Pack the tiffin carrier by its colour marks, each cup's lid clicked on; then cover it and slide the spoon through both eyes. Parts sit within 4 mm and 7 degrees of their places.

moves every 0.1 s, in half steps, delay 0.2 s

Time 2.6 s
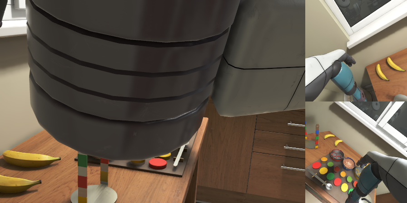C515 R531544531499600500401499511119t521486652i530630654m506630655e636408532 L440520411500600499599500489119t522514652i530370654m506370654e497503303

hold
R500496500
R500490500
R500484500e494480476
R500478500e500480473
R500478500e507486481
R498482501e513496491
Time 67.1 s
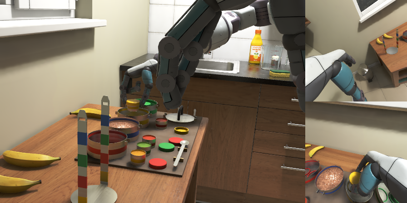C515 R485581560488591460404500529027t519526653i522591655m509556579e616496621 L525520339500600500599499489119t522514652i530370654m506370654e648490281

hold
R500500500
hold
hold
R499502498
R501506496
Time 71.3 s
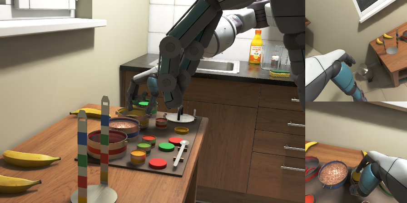C515 R495586547484595473414500551033t521521653i521595655m509554593e606497618 L525520339500600499599500489119t522514652i530370654m506370654e648490281

R556498390519546481500e345488413
R556500392519544479500e344494396
R551500402517540480500e363498397
R542504420513534481500e390506405
R529508445508522485500e428506431
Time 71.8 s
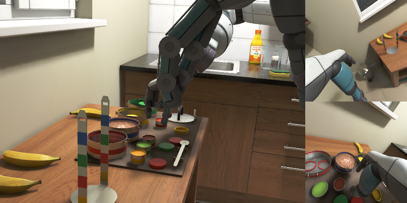C515 R508585522490599493440500580036t521519653i521597655m509554593e576495601 L525520339501600499599499489119t522514652i530370654m506370654e648490281

R517510467505512490500e457508457
R508508487503506495500
R503506497
R500502500499500498500 L500498500
hold
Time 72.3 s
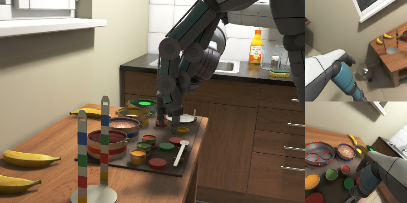C515 R516587509499600501456499590036t521519653i521597655m509554593e559497586 L525520339501600499599499489119t522514652i530370654m506370654e648491281

hold
hold
hold
R500506500
R500512500
R500524500
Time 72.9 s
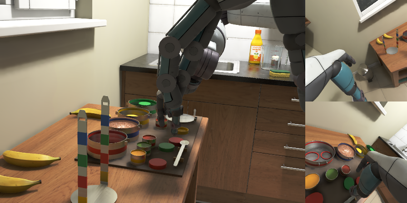C515 R516587509500600501456499590036t521519653i521597655m509554593e559497586 L525520339500600500599500489119t522514652i530370654m506370654e648491281

R500536500
R500546500
R502550499e493522492
R502544499
R499532498
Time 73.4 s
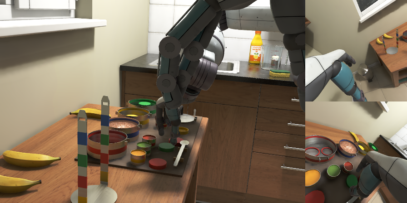C515 R516597509500600501456499590036t521519653i521597655m509554593e557503584 L525520339500600500599500489119t522514652i530370654m506370654e648491281

R500522500
R501510502t500503500i500497500
Rt501506500i501494500
hold
Rt500505500i501494500
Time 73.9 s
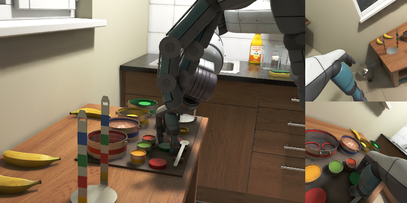C515 R516602509500600501456499590035t521520653i521596655m509554593e557506583 L525520339500600500599500489119t522514652i530370654m506370654e648490281

Rt500505500i501493500
hold
Rt500504500i501492500
Rt500503499i501494499
Rt501508499i502488498m500500497
Rt501514497i502483496m500499496
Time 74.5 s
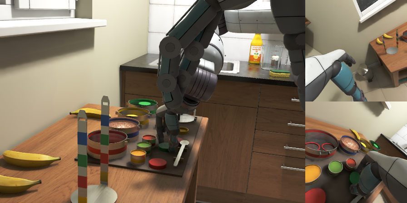C515 R516602509499600501456499590028t521525654i521594656m509554593e557505584 L525520339500600500599500489119t522514652i530370654m506370654e648490281

Rt501516497i502483497m500500496
Rm500500496
Rm500500496
Rm500500496
R500504500
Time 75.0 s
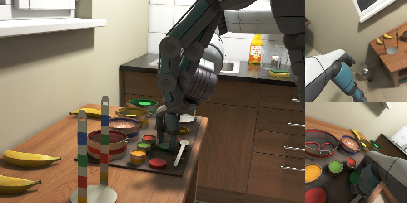C515 R516602509500600501456499590026t521526653i522591655m509554587e557506584 L525520339500600500599500489119t522514652i530370654m506370654e648490281

R500502500m500500496
R500494500
R500480500i502484497m500500497
R495458497500498500500m500501498e504474505
R487440492500492500500e500458500
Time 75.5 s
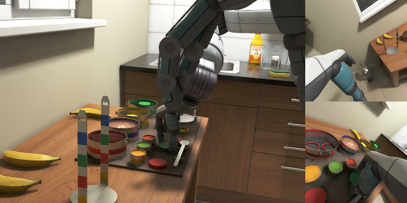C515 R516601509500600501456499590026t521526653i522591655m509554581e557505584 L525520339500600500599499489119t522514652i530370654m506370654e648490281

R467434477500482500500m500502498e494452495
R449440466499472498500e489456487
R435454460500466500500
R435470460500464500500
R450486468498472501500
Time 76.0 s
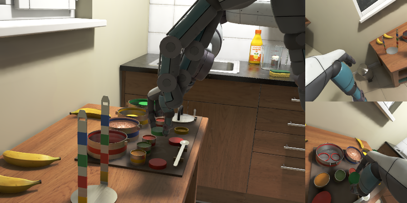C515 R505585502500600501439499580027t521526653i522591655m509556579e555494582 L525520339500600500599500489119t522514652i530370654m506370654e648490281

R469496481498482501500
R487504492
hold
R500504500
hold
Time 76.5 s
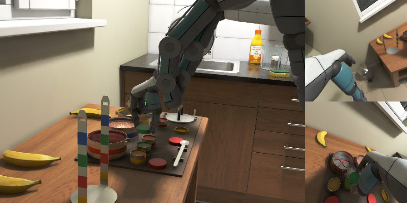C515 R498583497500600501428500570027t521526653i522591655m509556578e554492579 L525520339500600500599500489119t522514652i530370654m506370654e648490281

hold
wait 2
R500506500
R500512500e496498495
R499524498
R499534498
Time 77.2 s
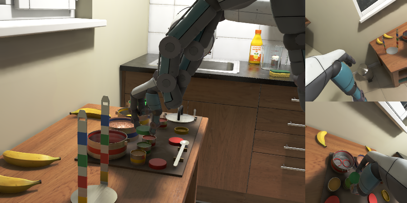C515 R498584497500600500428500570027t521526653i522591655m509556578e554493580 L525520339500600500599500489119t522514652i530370654m506370654e648490281

R500540500
R500540500
R500532500
R500522500e496506495
R500510500
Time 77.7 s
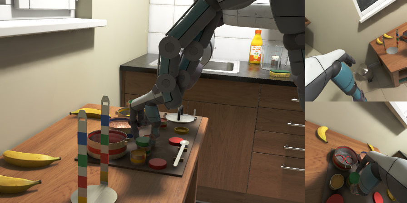C515 R498594497500600500428500570027t521526653i522591655m509556578e552498578 L525520339500600500599500489119t522514652i530370654m506370654e648490281

R500504500
Rt502516497
R500502500
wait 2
R500504500t503519496i503481496m500500501
R500506500t504530492i505470492
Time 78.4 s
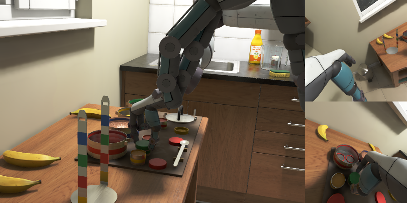C515 R497596497500600500428500570027t521526653i522591655m509556578e552499577 L525520339500600500599500489119t522514652i530370654m506370654e648490281

R500510500t504535490i505466490
R500514500t504535490i505465490
R500518500m500500499
R500522500
R501524502
hold
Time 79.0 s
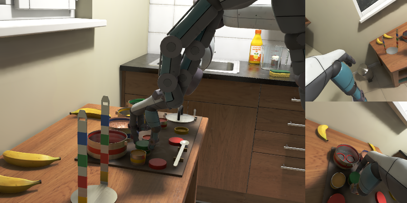C515 R497597497500600500428499570026t521527653i522591654m509556579e552500577 L525520339500600500599500489119t522514652i530370654m506370654e648490281

R500518500
R500514500
R500510500
R500506500
hold
hold
